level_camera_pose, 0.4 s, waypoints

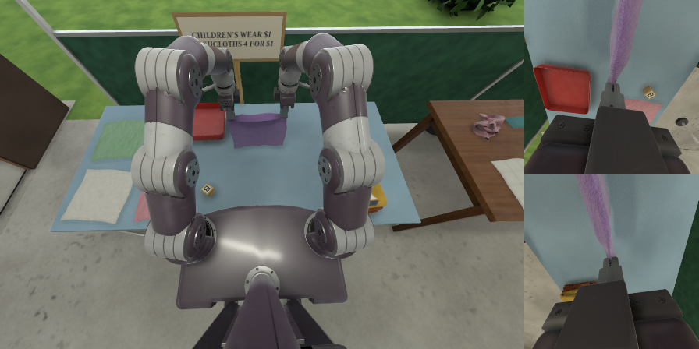R 89 565 538, 0 100 1, -3 -1 100, 2. L -125 567 528, 0 100 0, 2 0 -100, 2. Base. Camera 848, 0 91 42, 100 0 0
R522641385500600501497499600002 L469642382500600500502500400002 B500500500

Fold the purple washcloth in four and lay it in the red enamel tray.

R522641385500600501497499600000 L469642382500600500503500400000 B513599502
